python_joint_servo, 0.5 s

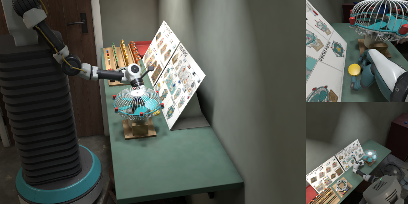R joints 23 10 53 -42 -71 141, 512 -472 17, 50 -29 -82, -50 -87 0, 36, tips 15 11 112, 15 82 113, 6 44 75, -10 40 66, -21 39 60. Torso joints 439. Base. Camera 74 -1760 848, 28 82 -50, 95 -32 -1
arm.servo_j([0.397, 0.181, 0.928, -0.725, -1.232, 2.468])
arm.gripper.move(0.036)
arm.move_thumb(0.015, 0.011, 0.112)
arm.move_index(0.015, 0.082, 0.113)
arm.move_middle(0.006, 0.044, 0.075)
arm.move_ring(-0.010, 0.040, 0.066)
arm.move_little(-0.021, 0.039, 0.060)
torso.move(0.439)
base.move(0.000, 0.000, 0.000)

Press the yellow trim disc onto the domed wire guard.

arm.servo_j([0.444, 0.180, 0.809, -0.748, -1.173, 2.516])
arm.gripper.move(0.037)
arm.move_middle(0.006, 0.043, 0.074)
arm.move_ring(-0.010, 0.040, 0.067)
arm.move_little(-0.021, 0.039, 0.059)
